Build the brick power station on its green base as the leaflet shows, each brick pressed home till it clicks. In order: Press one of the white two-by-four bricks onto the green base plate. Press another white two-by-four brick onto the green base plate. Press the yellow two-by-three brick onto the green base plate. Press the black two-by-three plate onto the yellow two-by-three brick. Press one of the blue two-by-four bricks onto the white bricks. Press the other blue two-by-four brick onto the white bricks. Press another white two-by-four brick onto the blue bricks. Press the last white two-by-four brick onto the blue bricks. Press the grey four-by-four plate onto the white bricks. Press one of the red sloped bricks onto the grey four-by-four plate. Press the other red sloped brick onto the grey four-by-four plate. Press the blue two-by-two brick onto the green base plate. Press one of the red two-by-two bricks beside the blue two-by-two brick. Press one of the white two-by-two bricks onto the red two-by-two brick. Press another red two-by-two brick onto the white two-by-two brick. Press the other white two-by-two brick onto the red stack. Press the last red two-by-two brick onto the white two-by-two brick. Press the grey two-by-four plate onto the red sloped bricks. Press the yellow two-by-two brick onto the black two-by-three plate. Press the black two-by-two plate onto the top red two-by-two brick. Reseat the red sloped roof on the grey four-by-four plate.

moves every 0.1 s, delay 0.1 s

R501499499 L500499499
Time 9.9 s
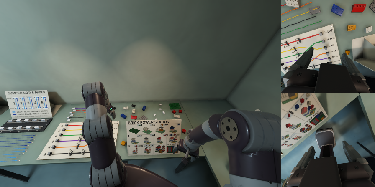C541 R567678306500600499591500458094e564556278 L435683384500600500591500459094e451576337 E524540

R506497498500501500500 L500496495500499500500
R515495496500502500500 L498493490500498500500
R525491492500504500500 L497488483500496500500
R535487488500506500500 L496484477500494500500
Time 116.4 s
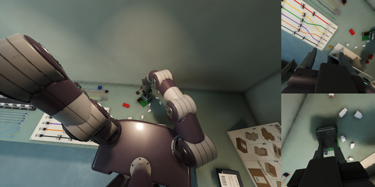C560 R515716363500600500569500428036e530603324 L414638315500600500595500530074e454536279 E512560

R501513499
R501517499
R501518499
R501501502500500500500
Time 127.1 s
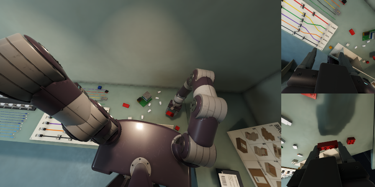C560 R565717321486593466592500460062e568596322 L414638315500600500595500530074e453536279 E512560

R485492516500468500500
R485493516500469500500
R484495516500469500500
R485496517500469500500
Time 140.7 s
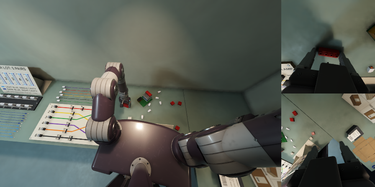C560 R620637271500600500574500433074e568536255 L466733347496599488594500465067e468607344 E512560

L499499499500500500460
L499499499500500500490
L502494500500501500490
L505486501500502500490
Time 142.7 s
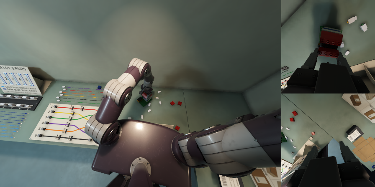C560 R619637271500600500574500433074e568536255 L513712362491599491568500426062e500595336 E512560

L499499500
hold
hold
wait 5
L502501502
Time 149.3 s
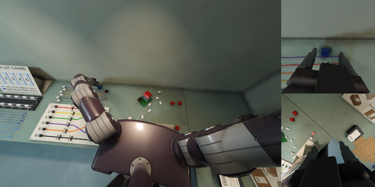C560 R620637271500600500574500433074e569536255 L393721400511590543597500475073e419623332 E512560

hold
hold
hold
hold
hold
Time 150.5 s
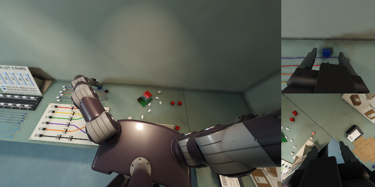C560 R620637271500600500574500433074e569536255 L393722400511589544597500476073e418625332 E512560

L498517497500494500500
L499519497500495500500
L499517499
L500513499500499500500
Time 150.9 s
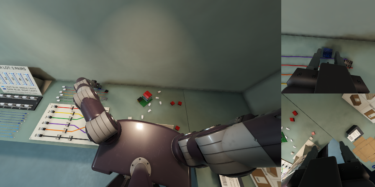C560 R620637271500600500574500433074e569536255 L392730399508589544598500482045e419633331 E512560

L500507499
hold
hold
hold
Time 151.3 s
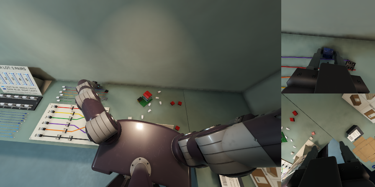C560 R620637271500600500574500433074e569536255 L392732399508589544598500482045e419636331 E512560

hold
L501499499501500500460
L501499499501500500460
L500499499500500500466
hold
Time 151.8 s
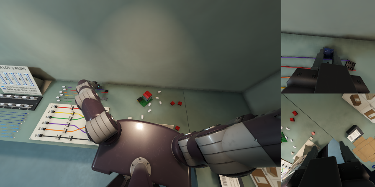C560 R620637271500600500574500433074e569536255 L392732399508589545598500482030e419636331 E512560

L501493499
L501483499
L508476497499502500500
L522473492496504501500
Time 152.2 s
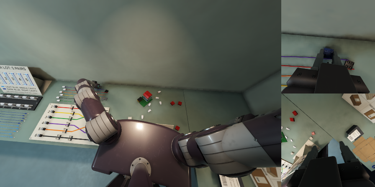C560 R620637271500600500574500433074e569536255 L392729399508589545598500482030e419632331 E512560

L535476488493507501500
L545484486491510501500
Re500501500 L550491485490511502500e522468514
L551494484490511503500
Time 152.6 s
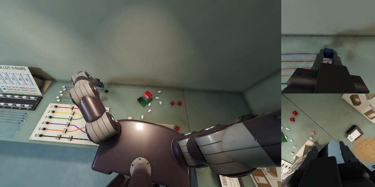C560 R620637271500600500574500433074e568536255 L408720395510593535596501471030e427611336 E512560

L551496484491511503500
L551497483491510503500
L551497483491510503500
L551498483491511504500
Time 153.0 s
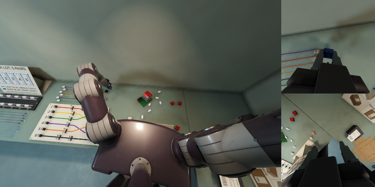C560 R620637271500600500574500433074e568536255 L430718388509597520590501457030e440602341 E512560

L550499484491511504500
L549499485491511504500
L546499485492510505500
L540499487494508505500
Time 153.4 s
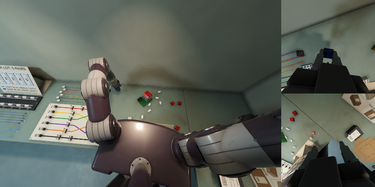C560 R620637271500600500574500433074e568536255 L451718381504600506582500442030e456599345 E512560

L531499490495506503500
L520499493497504501500
L510500496499503500500
L503500498499501500500
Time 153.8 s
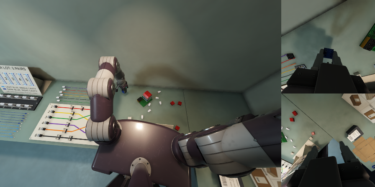C560 R619637271500600500574500433074e568536255 L463718378500600500577500436030e463598345 E512560

hold
hold
hold
B497499504
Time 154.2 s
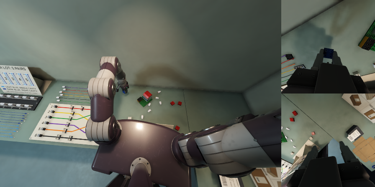C560 R620637271500600500574500433074e568536255 L464718378500600499576500436030e464599345 E512560

B489497516
B477494532
B466491547
B459489558
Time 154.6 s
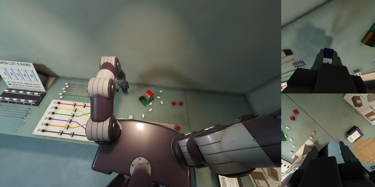C561 R619637269500600500574500433074e567536251 L463718376500600499576499436030e461598339 E512560

L499498496501500500500 B455488565
B454487566
B457488562
B463490553
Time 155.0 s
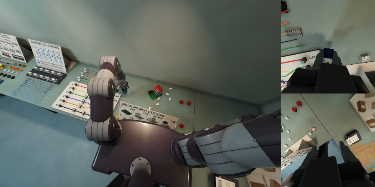C560 R620637271500600500574500433074e569536255 L464718378500600500576500436030e462599342 E512560

B472492540
B484495524
hold
hold
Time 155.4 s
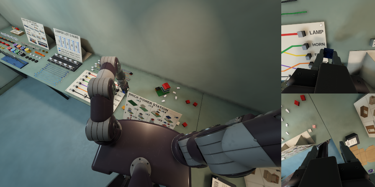C560 R620637272500600501574500433074e568536257 L464717379500600501576500436030e464599347 E512560

L500501503
hold
hold
hold
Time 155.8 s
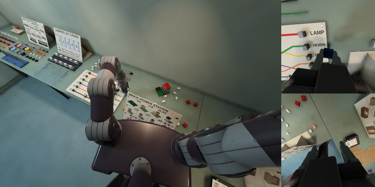C560 R620637271500600500574500433074e568536254 L464718377500600500576500436030e464598344 E512560

hold
hold
L504490501
L510480503501502499500
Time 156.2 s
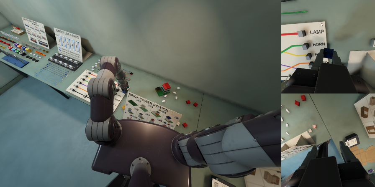C560 R620637271500600500574500433074e568536255 L464718378500600500576500436030e464598345 E512560

L523476506503504497500
L536477509504505496500
L546481511504507495500
L552485512505508494500
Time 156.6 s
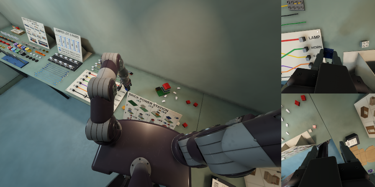C560 R620637271500600500574500433074e568536255 L474709381503600504573501432030e469591343 E512560

L554488511506509493500
L555490509505509493500
L555492506505508493500
L556494503505509492500
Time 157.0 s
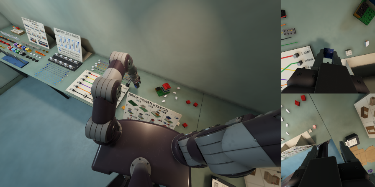C560 R619637271500600500574500433074e568536255 L497703385512599510564500423030e480589340 E512560

L556495501505509492500
L556496499505508492500
L557497496505509492500
L556497493504509492500
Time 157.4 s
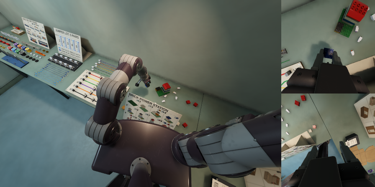C560 R619637271500600500574500433074e568536255 L525701386525596515552500415030e494592336 E512560

L555497491504509492500
L554498490504508492500
L548501489503507492500
L539503490503506493500
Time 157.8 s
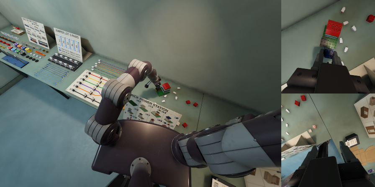C560 R619637271500600500574500433074e567536255 L548701382537592517541500409030e503598332 E512560

L523506493502504496500
L508507497
L501504499
L499501499500500499500
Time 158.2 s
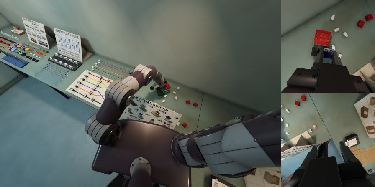C560 R619637271500600500574500433074e567536255 L557704380542589516537500407030e505602331 E512560

hold
hold
hold
hold
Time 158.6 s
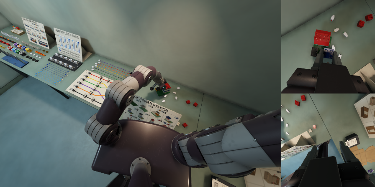C560 R619637271500600500574500433074e567536255 L557704380542589516536500407030e505602331 E512560

hold
L497500500
hold
hold
hold
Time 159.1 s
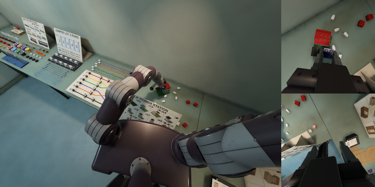C560 R619637271500600500574500433074e568536255 L557704380542589516536500407030e505602331 E512560

L500505499
L500512499
L501520500
L501526501
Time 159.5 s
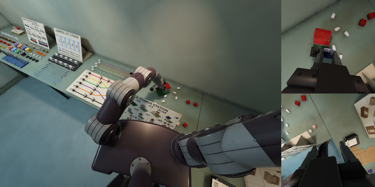C560 R619637271500600500574500433074e567536255 L557708380542589516536500407030e505605331 E512560

L501529501
L499530500
L499527499
L499523499
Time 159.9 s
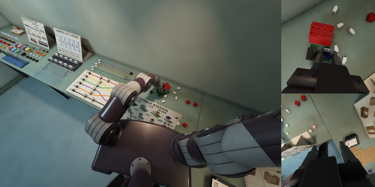C560 R619637271500600500574500433074e567536255 L557722380542589516536499407030e506618332 E512560

L499515500
L499509500
hold
L499500499
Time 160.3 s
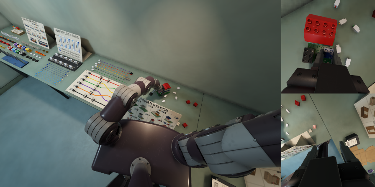C560 R619637271500600500574500433074e567536255 L557728380542589516536500407030e505626331 E512560

hold
hold
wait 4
L502499499500501500500
L504500499
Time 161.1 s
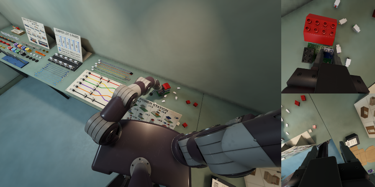C560 R619637271500600500574500433074e567536255 L558728380542589516536500407030e506626331 E512560

L503501500
L501501500
L499502499
L499503499
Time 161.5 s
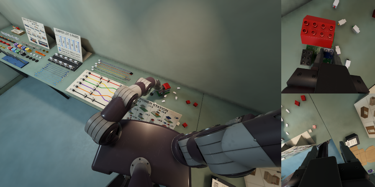C560 R619637271500600500574500433074e567536255 L559729380542589516536500407030e506628331 E512560

L499503500
hold
L498502499
hold
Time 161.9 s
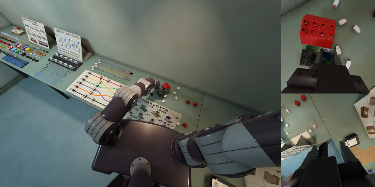C560 R619637271500600500574500433074e568536255 L559730381542589516536500407030e506629332 E512560

hold
L498506499
L498509499
L498510499
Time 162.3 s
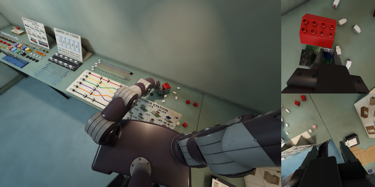C560 R620637271500600500574500433074e568536255 L560731381543589516536500407030e506630332 E512560

L498510499
hold
hold
L498506499
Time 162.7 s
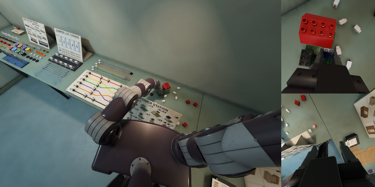C560 R620637271500600501574500433074e568536256 L560731382543589517536500407030e506631333 E512560

L498502498
L498501498
hold
hold
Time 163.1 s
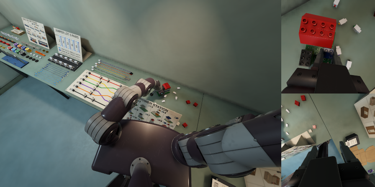C560 R619637271500600500574500433074e567536255 L559730380542589516536500407030e506629331 E512560

hold
R499499499500500500472 L498501499500501500510
L498501499500501500508
hold
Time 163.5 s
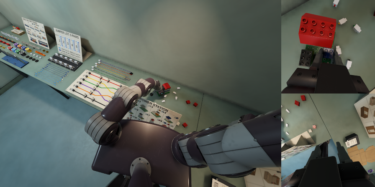C560 R619637271500600500574500433046e568536255 L559731380542589516535500406039e506630331 E512560

R498499499
R498499500 L499497499
R500499505500497500500 L499488499
R502499512500492500500 L498477499500499500500
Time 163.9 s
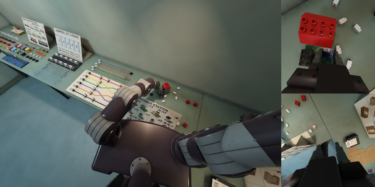C560 R620637272500600500575500434046e568536255 L559729380542589516535500406038e506628331 E512560

R503499520500488500500 L490467500500498501500
R504500526500485500500 L481460501499496501500
R505506530501483499500 L471457500498493502500
R505512531501482499500 L464458500498492503500
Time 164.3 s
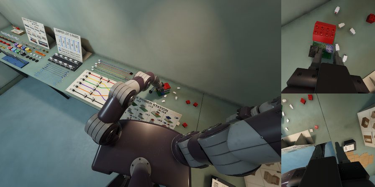C560 R622638283500600499588500452046e573537259 L552713381540590518541500409038e503609331 E512560

R506517531501482500500 L460460499498491503500
R506520532501481500500 L458462496498490503500
R506522532501481500500e512506512 L457464494498489504500e483453497
R505524532501482500500e508508511 L456465493497489504500e482454497
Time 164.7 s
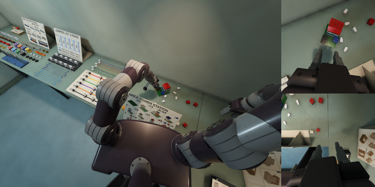C560 R625646295499600499597500475046e580541266 L537698380535591522553500415038e496593330 E512560

R506526532501482500500 L455465491497489504500e481457494
R506529532500482500500e515510517 L455467488497489504500e480459491
R506532532501482499500e510512514 L455468487497488503500e480461490
R506534532500482500500 L454470484496487503500
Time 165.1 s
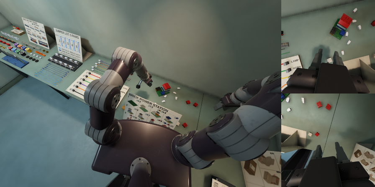C560 R628660311500600500600500506046e590552280 L515681376526594524569500427038e485569325 E512560

R507535532500482500500 L454470482496487504500
R507537532501482499500 L454472480496487504500
R506539531501482499500 L454473478496487503500
R505541530501482499500 L454474476496487503500
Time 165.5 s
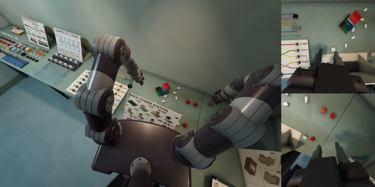C560 R631676325499600499594501533046e598567293 L496668368517596524582500442038e475554317 E512560

R505542528501483499500 L454475475495487503500
R505543527501485499500 L455476474495487503500
R505544526502485499500 L455477472495486503500
R505545524502486499500 L455478471495486503500
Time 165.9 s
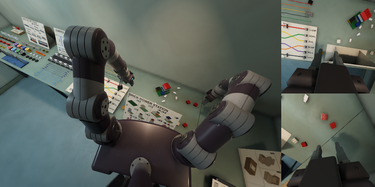C560 R634696338499600499584501555046e603586303 L477657357510597521591499460038e467543305 E512560

R505546521501487499500 L455478470495486503500
R504545519501488499500 L455479470495486502500
R503542516501491499500 L455480469495486502500
R502536511501494499500e503538508 L455481469495486502500
